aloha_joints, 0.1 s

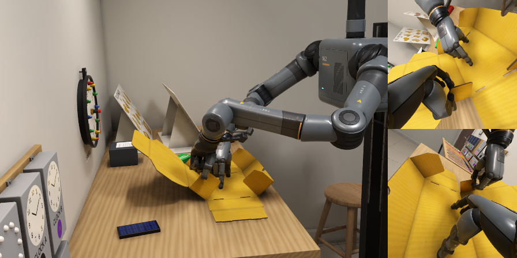R joints 48 30 -65 94 48 -50 12, 551 74 814, 0 2 -100, 52 85 2, 68, tips 15 -12 122, 29 102 125, 6 44 73, -13 40 66. L joints 39 43 -30 87 73 -73 -58, 641 207 870, 22 15 -96, -12 98 13, 0, tips 16 -39 106, 24 -53 110, 6 -45 63, -13 -42 57. Torso joints 645. Base. Camera 814 1450 1331, -12 -97 -23, -99 14 -5
[0.675, 0.757, -0.531, 1.517, 1.268, -1.272, -1.015, 0.00, 0.016, -0.039, 0.106, 0.024, -0.053, 0.110, 0.006, -0.045, 0.063, -0.013, -0.042, 0.057, 0.833, 0.519, -1.134, 1.648, 0.845, -0.874, 0.212, 0.71, 0.015, -0.012, 0.122, 0.029, 0.102, 0.125, 0.006, 0.044, 0.073, -0.013, 0.040, 0.066, 0.645, 0.000, 0.000, 0.000]

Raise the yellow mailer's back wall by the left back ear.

[0.568, 0.798, -0.524, 1.643, 1.247, -1.241, -0.997, 0.00, 0.021, -0.059, 0.093, 0.022, -0.032, 0.092, 0.006, -0.045, 0.063, -0.013, -0.041, 0.057, 0.825, 0.507, -1.147, 1.604, 0.839, -0.863, 0.208, 0.68, 0.017, -0.009, 0.123, 0.028, 0.102, 0.124, 0.006, 0.044, 0.073, -0.013, 0.040, 0.066, 0.644, 0.000, 0.000, 0.000]
